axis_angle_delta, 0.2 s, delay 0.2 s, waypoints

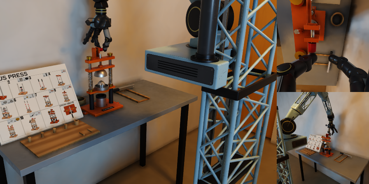R 719 8 339, 1 0 -100, 100 0 1, 27, tips 0 -26 176, 30 122 160, 0 24 178, -30 125 157. Base. Camera -519 963 629, 66 -67 -34, -71 -71 1

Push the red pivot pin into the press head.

position: -0.1 0.1 -0.4; rotation: 0.88 -0.03 -0.47 0.2; gripper: 2.7; thumb: 0.0 0.0 0.0; index: 0.0 0.5 -0.4; middle: 0.0 0.0 0.0; ring: 0.0 0.0 0.0
base: 0.0 0.0 0.0
